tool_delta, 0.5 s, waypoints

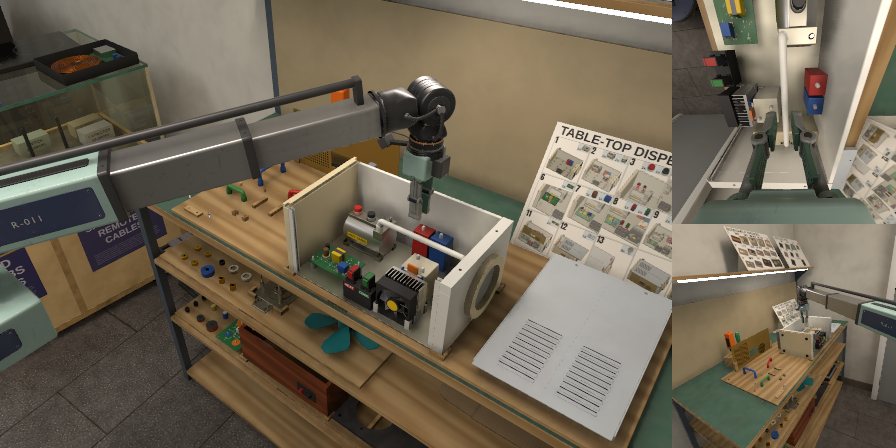R 153 635 894, -2 100 -3, 64 4 77, 18. Base. Camera 829, -1 60 80, 100 2 0

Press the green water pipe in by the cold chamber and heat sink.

R620492434500500499500 B500500500
